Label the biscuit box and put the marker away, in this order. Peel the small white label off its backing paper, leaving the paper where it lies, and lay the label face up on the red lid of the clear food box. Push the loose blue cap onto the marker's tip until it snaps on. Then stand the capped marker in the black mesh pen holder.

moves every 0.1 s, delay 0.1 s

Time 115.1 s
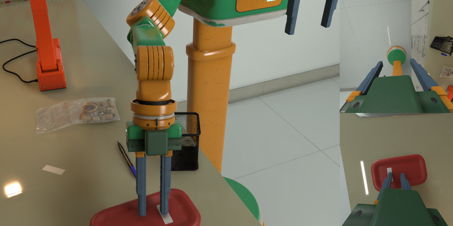C534 R491626361499593464401493485023e490573434 L568582441500600500409500459080e603530478

R500503503
hold
R500502502
hold
hold
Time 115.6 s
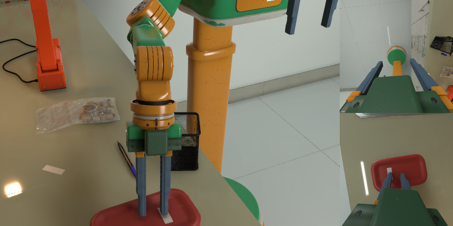C534 R491626361499593464401494485024e490573433 L568582441500600500409500459080e603530478

hold
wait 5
R500501502
R501500502
R501500501
R501500500
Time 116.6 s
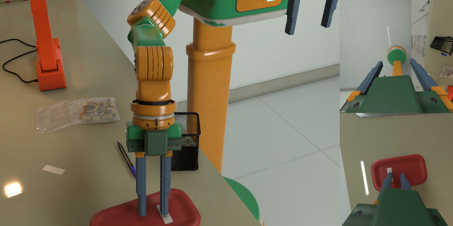C534 R491626361499593464401494485024e490572433 L568582441500600500409500459080e603530478

R502500499
R502500498
R502500498
R502501499
R502500498
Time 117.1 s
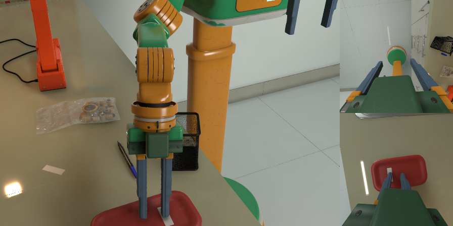C534 R492626359499593464401494485023e494570432 L568582441500600500409500459080e603530478

R502500499
hold
hold
hold
hold
R500501502500500499500
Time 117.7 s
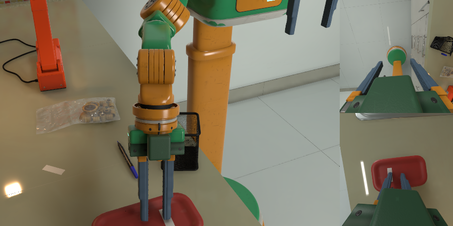C534 R492626358499593464401494485024e497568431 L568582441500600500409500459080e603530478

R500502502500500497500
R500501504500500497500
R500501504501500498500
hold
hold
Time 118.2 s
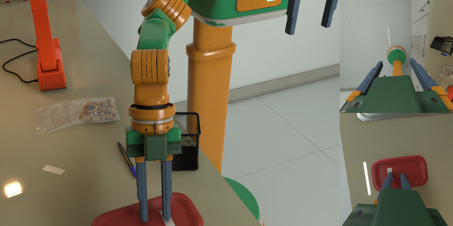C534 R492626358503593464401498485024e497566431 L568582441500600500409500459080e603530478

hold
R499501505
R498502506
R498502506500500500500
hold
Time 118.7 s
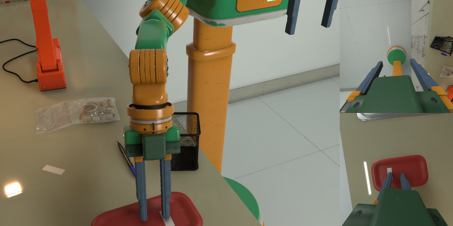C534 R492626359504593464401498485024e495569431 L568581441500600500409500459080e603530478

hold
hold
R500502503500500500500
R499502504499500499500
R499502505497500498500
R499502505496500498500
